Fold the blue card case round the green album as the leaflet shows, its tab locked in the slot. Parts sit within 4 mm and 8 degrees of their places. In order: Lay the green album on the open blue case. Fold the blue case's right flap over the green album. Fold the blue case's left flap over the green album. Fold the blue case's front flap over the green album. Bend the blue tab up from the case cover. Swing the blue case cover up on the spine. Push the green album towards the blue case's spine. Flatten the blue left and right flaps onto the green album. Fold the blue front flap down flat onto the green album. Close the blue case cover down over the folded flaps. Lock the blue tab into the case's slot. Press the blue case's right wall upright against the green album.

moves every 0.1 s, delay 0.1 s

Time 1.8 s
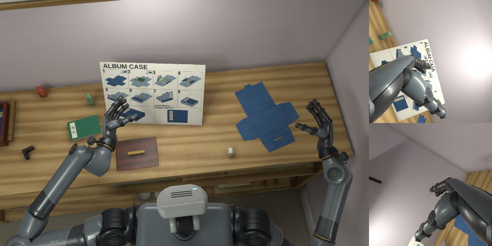C568 R611771366423485562559517579096t517487622i529606624m506607625r482607621e614821245 L456776374577484562551457426096t517513622i529394624m506393625r482393621e379787259

hold
R500497500 L500497500
R500490500e500490500 L500490500e500491500
R500482500e499481500 L500482500e500481500
R500477500e500477500 L500477500e500476500
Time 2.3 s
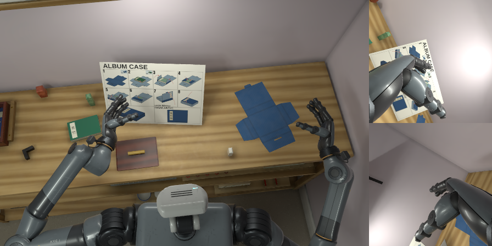C568 R611767366423485562559517579096t517487622i529606624m506607625r482607621e614819245 L456773374577485562551457426096t517513622i529394623m506393625r482393621e379786259

R500477499e501478500 L500477499e500478500
R500481500e500481500 L500481500e500481499
R500488500e498487500 L500488500e500486499
hold
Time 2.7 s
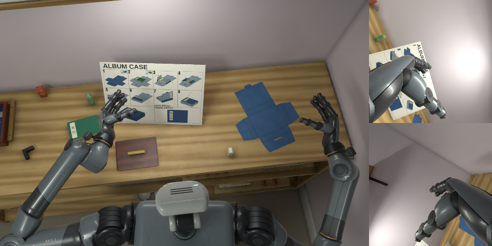C568 R611758366423485562559517579096t517487622i529606624m506607625r482607621e614810245 L456764374577485562551457426096t517513622i529394623m506393625r482393621e379776259

hold
hold
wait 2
R499499500
R498498502501499503500
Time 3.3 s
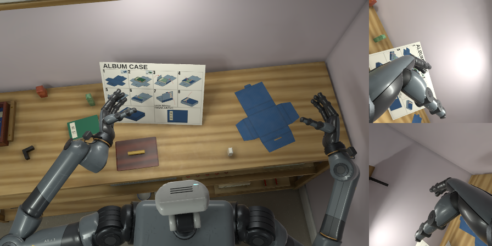C568 R611758366423485562559517579096t517487622i529606624m506607625r482607621e614809245 L456764374577485562551457426096t517513622i529394623m506393625r482393621e379774259

R495494505502499508500
R492490509503498515500e502502507
R489485512503496521500e504502510
R487483514503494527500e504504515
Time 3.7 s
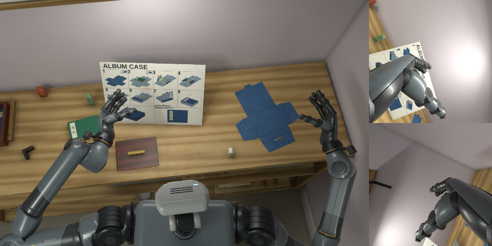C568 R609755368424474560555522580096t517487622i529606623m506607625r482607621e614810247 L456764374577485562551457426096t517513622i529394623m506393625r482393621e379774259

R486481517503493534500e503506519
R486481520502492540500e503506522
R486484523500490545500e504506524
R486489526497488549500e504505527
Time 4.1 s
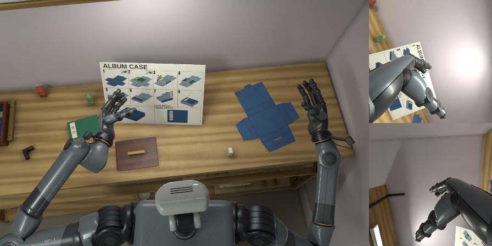C568 R604746375440437550530540586096t517487622i529606623m506607625r482607621e616812255 L456764374577485562551457426096t517513622i529394624m506393625r482393621e379774259

R485496530494486553500e504504529
R482506534489485556500e504502531
R477520537484484558500e503501532
R470532539480485559500e504498533
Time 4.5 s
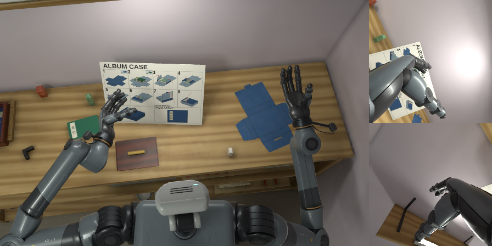C568 R599743389492414550473550582096t517487622i529606623m506607625r482607621e617814268 L456764374577485562551457426096t517513622i529394623m506393625r482393621e379774259

R462544537475486558500
R464549528473489556500e503495527
R475546515475493555500e501497519
R482543506476497554500e499499513
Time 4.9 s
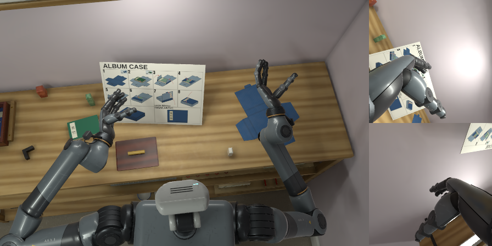C568 R586762405542454578422526557096t517487622i529606623m506607625r482607621e617814282 L456764374577485562551456426096t517513622i529394624m506393625r482393621e379774259

R481542500476500552500e498500511
R475542496476502550500e498500512 L500500500
R471541492476504546500e498501512
R469539488476506543500e497501511
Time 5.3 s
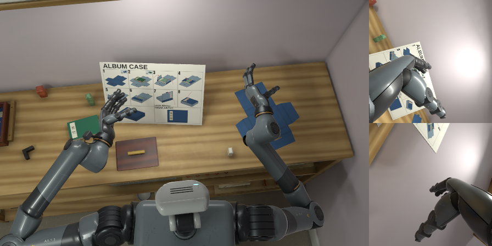C568 R577783406551523583419480555096t517487622i529606623m506607625r482607621e616815287 L456764374577485562551457426096t517513622i529394623m506393625r482393621e379774259

R468536484476508540500e496501511
R469532481477508535500e497501509
R470528480478509530500e497500510
R473524480479510526500e497500510
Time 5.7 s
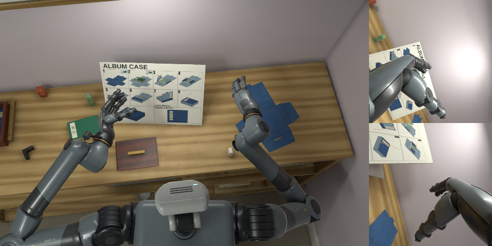C568 R563801399528575560445461574096t517487622i529606623m506607625r482607621e614816292 L456764374577484562551457426096t517513622i529394624m506393625r482393621e379774259

R476519480481509521500e497500509
R479516481484508517500e497501507
R483513483486508514500e498500506
R486511485488507511500e498500505
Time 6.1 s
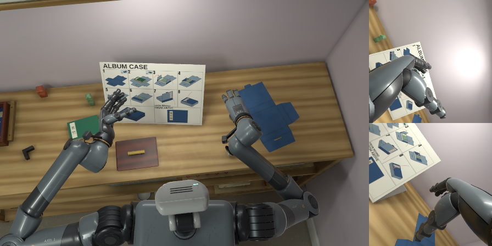C568 R551811389506594533468470590096t517487622i529606623m506607625r482607621e613816296 L456764374577484562551457426096t517513622i529394623m506393625r482393621e379774259

R490507489491505507500e498500504
R494505493494503504500e499500503
R497502496497502502500e500500502
R499500499499501501500
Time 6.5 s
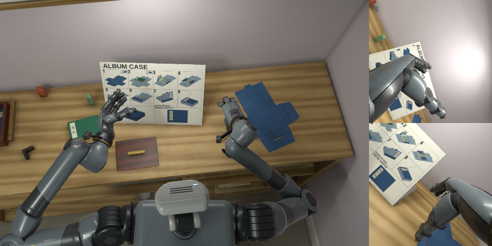C568 R546815383497598520479480596096t517487622i529606623m506607625r482607621e612816297 L456764374577484562551457426096t517513622i529394623m506393625r482393621e379774259

R500500500
hold
hold
hold
